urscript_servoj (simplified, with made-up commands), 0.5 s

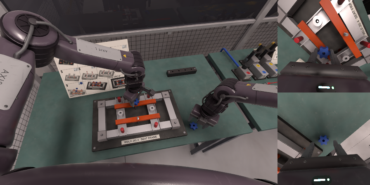R joints 87 57 -124 104 -55 -10 -15, 404 -288 46, 1 0 -100, -50 -86 -1, 66. L joints 96 7 -128 82 -54 11 -136, 493 38 91, 0 0 -100, -85 53 0, 40. Torso joints 885. Base. Head 3 56. Camera 129 1 714, 56 3 -83, 4 -100 0
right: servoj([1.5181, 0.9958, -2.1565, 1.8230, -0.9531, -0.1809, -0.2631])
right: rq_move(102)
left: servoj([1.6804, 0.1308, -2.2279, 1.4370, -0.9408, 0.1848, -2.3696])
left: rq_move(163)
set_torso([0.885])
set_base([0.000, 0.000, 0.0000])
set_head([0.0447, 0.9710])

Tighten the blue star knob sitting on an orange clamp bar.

right: servoj([1.5148, 0.9937, -2.1574, 1.8205, -0.9501, -0.1817, -0.2640])
left: servoj([1.7031, 0.1134, -2.2619, 1.4408, -0.9109, 0.2094, -2.5298])
left: rq_move(137)
set_base([0.000, 0.000, -0.0002])
